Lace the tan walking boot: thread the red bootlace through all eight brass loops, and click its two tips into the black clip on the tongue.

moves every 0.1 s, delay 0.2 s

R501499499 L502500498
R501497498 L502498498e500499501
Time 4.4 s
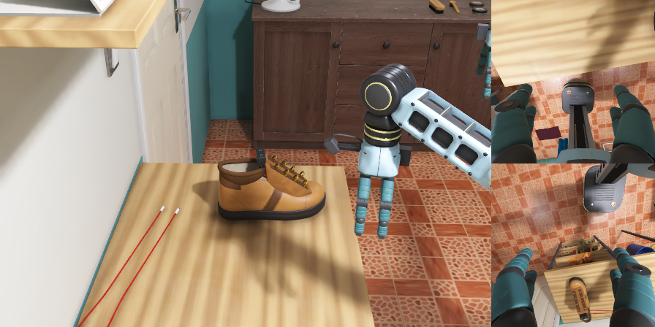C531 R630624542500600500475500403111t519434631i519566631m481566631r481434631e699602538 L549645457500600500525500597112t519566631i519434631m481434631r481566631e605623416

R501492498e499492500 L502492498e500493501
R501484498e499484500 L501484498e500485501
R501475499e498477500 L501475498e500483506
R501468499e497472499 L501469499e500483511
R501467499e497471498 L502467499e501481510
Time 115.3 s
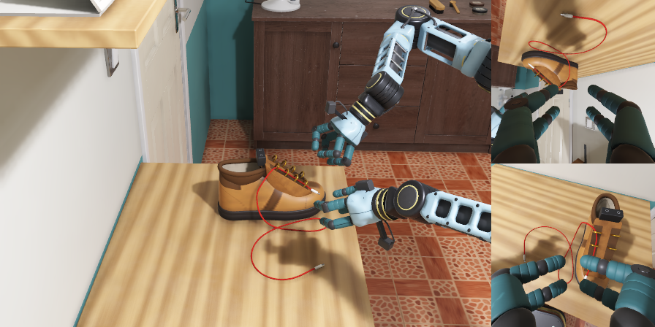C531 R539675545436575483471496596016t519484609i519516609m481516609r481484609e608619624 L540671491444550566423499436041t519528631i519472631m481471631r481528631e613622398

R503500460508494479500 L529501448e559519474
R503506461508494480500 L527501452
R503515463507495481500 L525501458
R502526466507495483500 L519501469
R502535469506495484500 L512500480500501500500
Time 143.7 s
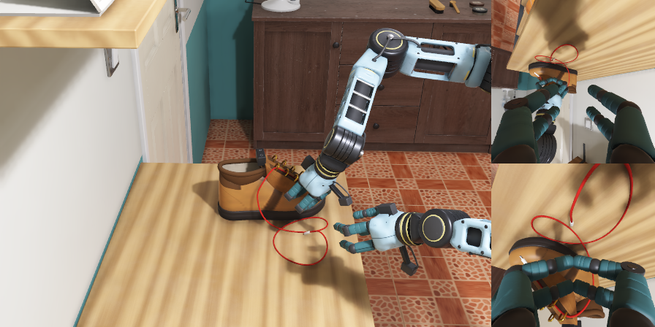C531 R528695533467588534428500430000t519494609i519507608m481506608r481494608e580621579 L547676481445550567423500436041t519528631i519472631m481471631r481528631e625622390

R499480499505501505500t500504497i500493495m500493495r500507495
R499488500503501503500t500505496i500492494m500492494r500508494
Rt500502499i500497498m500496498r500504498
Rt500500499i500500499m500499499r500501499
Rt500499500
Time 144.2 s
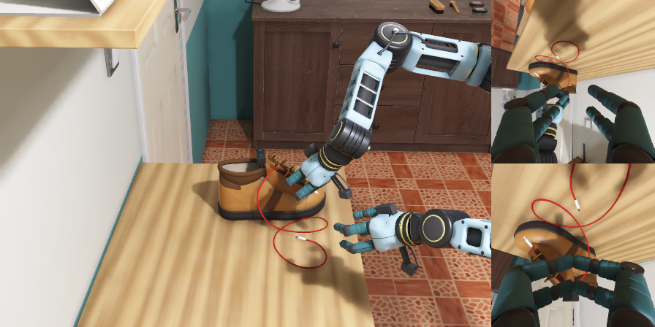C531 R527686533461582542427500432000t519495608i519506608m481505608r481494608e580616575 L547676481445550567423500436041t519528631i519472631m481471631r481528631e625622390

Rm500499499r500501499
hold
Rt500501500
hold
Ri500499500
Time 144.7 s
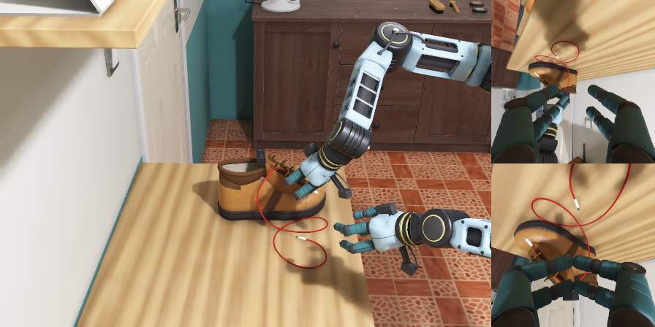C531 R527686533461582542427500432000t519493608i519507608m481506609r481493609e580616575 L547676481445550567423500436041t519528631i519472631m481471631r481528631e625622390

hold
Rt500501499
Ri500498499
Rm500499499r500501499
hold
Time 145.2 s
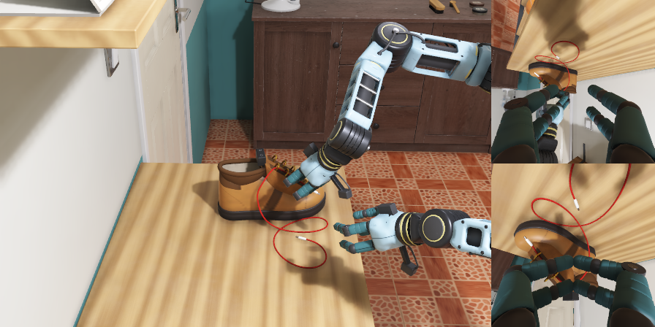C531 R527686533461582542427500432000t519494609i519507608m481506609r481493609e580616575 L547676481445550567423500436041t519528631i519472631m481471631r481528631e625622390

hold
hold
hold
hold
hold
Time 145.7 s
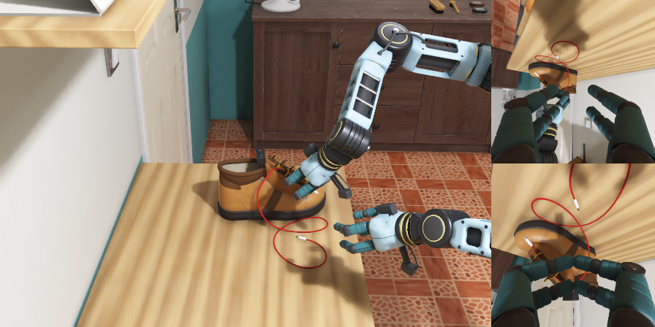C531 R527686533461582542427500432000t519494608i519507608m481507609r481493609e580616575 L547676481445550567423500436041t519528631i519472631m481471631r481528631e625622390

R501503501499500499500i500499499m500500499r500500499 L501497501
R501507501497500497500t500496500i500503500m500504500r500496500 L500493502
R500516501493499494500t500492500i500507500m500508500r500492500 L499487502e500496500
R499523501490499491500t500492501i500508501m500509501r500491501 L498481502e501496500
R498532501487499487500 L497475502e502492500
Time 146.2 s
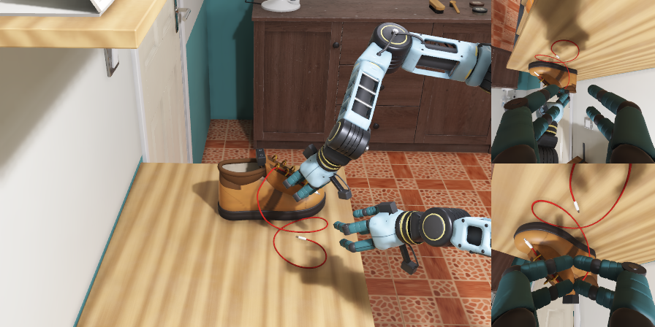C531 R527687533463584541427501432000t519492608i519508608m481509609r481491609e580616575 L547675481445550566423500436041t519528631i519472631m481471631r481528631e625622390

R498536500485498485500m500503500r500497500 L496470503e501488501
R498538500484498485500 L496468503e500488502
R498536500484498486500m500499500r500501500 L496468503e500489502
R498531500486499488500 L496470502e500490502
R499524500489499491500 L497474502e499490503
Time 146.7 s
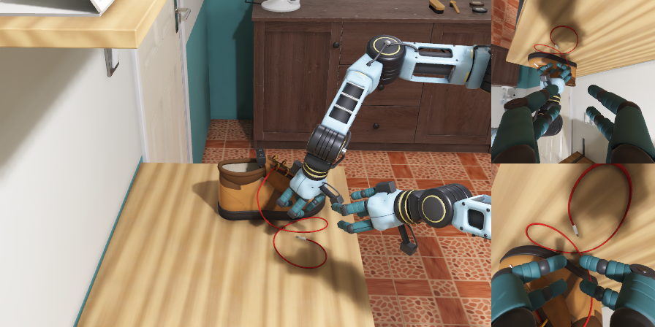C531 R526702532481596522428501430014t519485609i519515609m481516609r481484609e580625579 L545663482445550566423500436041t519528631i519472631m481471631r481528631e626618390

R500514500493499494500 L498480502e499494502
R501507500 L499487502e499497501
R501502500 L500493501e498500501
Le498499501
hold
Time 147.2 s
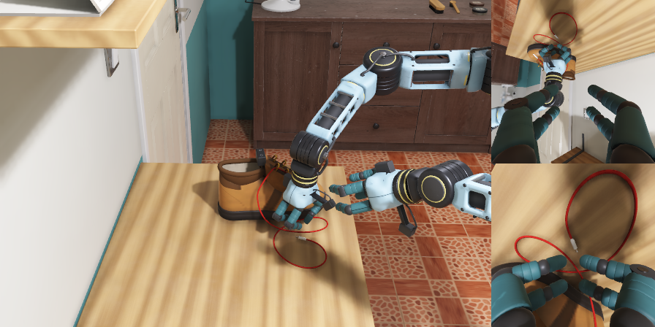C531 R526711532492599509429501429014t519485609i519515609m481515609r481485609e580632581 L544654482445550566423500436041t519528631i519472631m481471631r481528631e627615391

L501499501
hold
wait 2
R500504500501497502500
R500509499502494504500
R499516499504491506500
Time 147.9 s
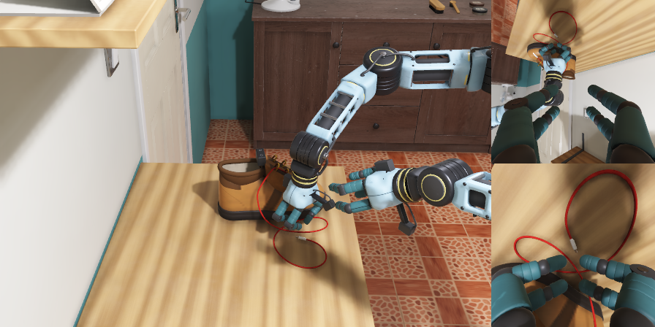C531 R526711532491599509429500429014t519485609i519515609m481515609r481485609e580632580 L544654482445550566423500436041t519528631i519472631m481471631r481528631e627614391

R499520499505489506500
R499518500504492505500
R500514500
R501509500
R501506501
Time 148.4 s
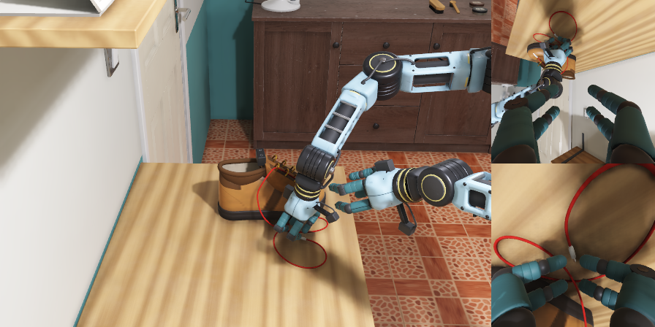C531 R525718531484598513438500421014t519485609i519515609m481515609r481485609e580635578 L544654482445550566423500436041t519528631i519472631m481471631r481528631e627614391

hold
hold
hold
Rt500505500i500495500m500495500r500505500
hold
R501501501m500495500r500505500
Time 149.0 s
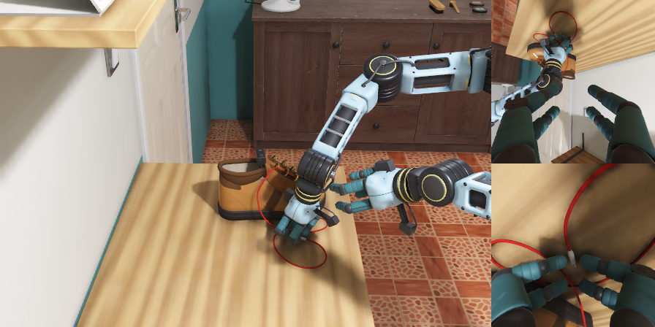C531 R525720531482598513439500421013t519485609i519515609m481515609r481485609e580636578 L544654482445550566423500436041t519528631i519472631m481471631r481528631e627614391

Rt500504501i500496501m500495500r500505500
Rt500504501i500496501m500495500r500505500
Rt500504501i500496501m500495500r500505500
Rt500500499i500499500m500499499r500501499
Rt500501498i500497497m500497497r500503497
